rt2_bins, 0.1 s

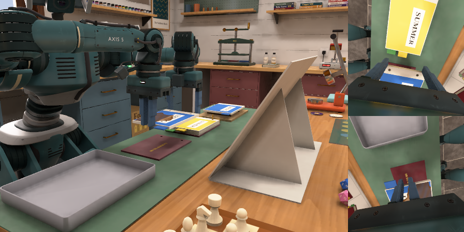R 439 -63 93, -1 -2 -100, -100 2 1, 13. L 442 129 94, 0 3 -100, 100 -2 0, 90. Base. Camera 883 -679 291, -49 84 -23, 86 51 1

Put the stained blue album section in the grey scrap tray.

0 128 128 128 128 128 128 224 128 128 128 128 128 128 47 129 119 128
